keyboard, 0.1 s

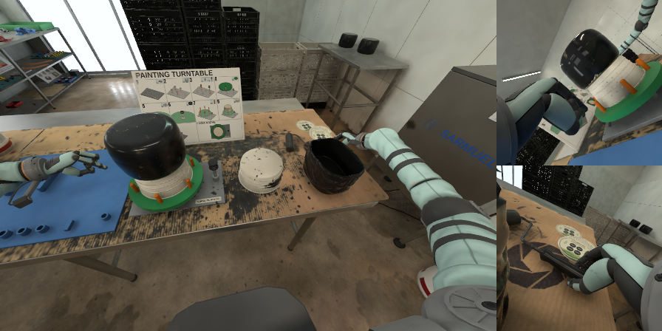R 398 487 563, -37 91 16, 8 -15 99, 16, tips 13 26 104, 18 55 105, 3 53 105. L -436 390 338, 61 71 36, -61 71 -36, 0, tips 18 -37 67, 15 -41 105, 5 -36 62. Base. Head -11 40. Camera 1362, 2 74 67, 100 -3 0

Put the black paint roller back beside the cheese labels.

R> r1 z2 index 0 2 0 middle 0 1 1
